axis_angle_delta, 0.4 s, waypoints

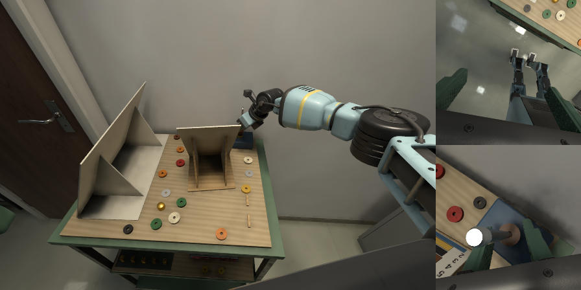R 714 -236 97, 46 27 -85, 52 -85 1, 41. L 260 240 389, 0 0 -100, 0 -100 0, 110. Base. Head -12 43. Camera 138 -17 561, 72 -15 -68, -21 -98 0

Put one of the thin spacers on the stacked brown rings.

right position: -1.7 -0.4 0.4; rotation: 0.58 -0.31 0.76 0.4
left position: 0.0 0.0 0.0; rotation: -0.44 -0.08 0.90 0.1
base: 0.0 -0.1 0.0
